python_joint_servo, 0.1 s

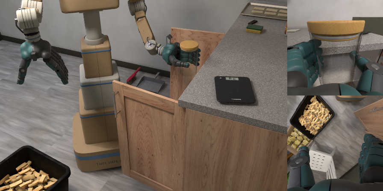R joints 56 15 54 17 -111 -82, 660 -241 546, -5 0 -100, 0 100 0, 156, tips 0 -96 181, 43 93 184, 14 93 184, -14 93 184, -43 93 184. L joints -21 8 87 -109 -40 -143, 402 508 391, 75 66 -3, 66 -75 0, 82, tips 0 58 180, 43 -49 183, 14 -49 183, -14 -49 183, -43 -49 183. Torso joints 672. Camera 1915 -7 1243, -82 13 -56, 18 98 -4
right.servo_j([0.982, 0.259, 0.948, 0.299, -1.945, -1.435])
right.gripper.move(0.156)
right.move_thumb(0.000, -0.096, 0.181)
right.move_index(0.043, 0.093, 0.184)
right.move_middle(0.014, 0.093, 0.184)
right.move_ring(-0.014, 0.093, 0.184)
right.move_little(-0.043, 0.093, 0.184)
left.servo_j([-0.369, 0.148, 1.513, -1.898, -0.702, -2.499])
left.gripper.move(0.082)
left.move_thumb(0.000, 0.058, 0.180)
left.move_index(0.043, -0.049, 0.183)
left.move_middle(0.014, -0.049, 0.183)
left.move_ring(-0.014, -0.049, 0.183)
left.move_little(-0.043, -0.049, 0.183)
torso.move(0.672)

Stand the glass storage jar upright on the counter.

right.servo_j([0.981, 0.259, 0.952, 0.299, -1.948, -1.434])
left.servo_j([-0.439, 0.213, 1.625, -1.841, -0.631, -2.518])
left.gripper.move(0.067)
left.move_thumb(0.000, 0.032, 0.177)
left.move_index(0.043, -0.037, 0.182)
left.move_middle(0.014, -0.037, 0.182)
left.move_ring(-0.014, -0.037, 0.182)
left.move_little(-0.043, -0.037, 0.182)
